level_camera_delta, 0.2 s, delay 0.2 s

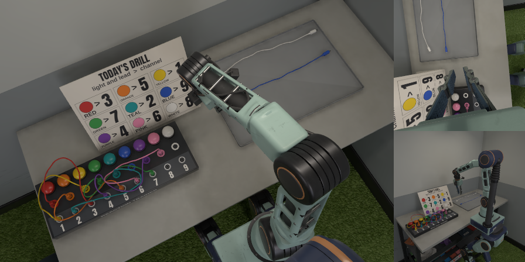R 53 935 437, 21 96 15, 57 0 -82, 26. Base. Camera 1178, -1 94 35, 100 1 0

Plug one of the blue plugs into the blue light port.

R580528561516503477500 B500500500
